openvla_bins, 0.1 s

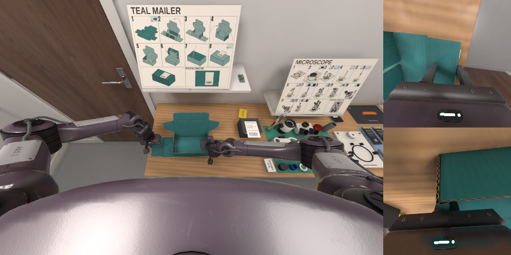R 103 88 815, -1 -6 100, -100 2 -1, 9. L -229 115 808, 6 49 87, -100 5 4, 50. Base. Head 0 60. Camera 772, 0 -50 -87

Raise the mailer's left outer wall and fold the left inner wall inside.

128 128 128 128 128 128 20 129 128 128 128 128 128 116 128 128 128 128 128
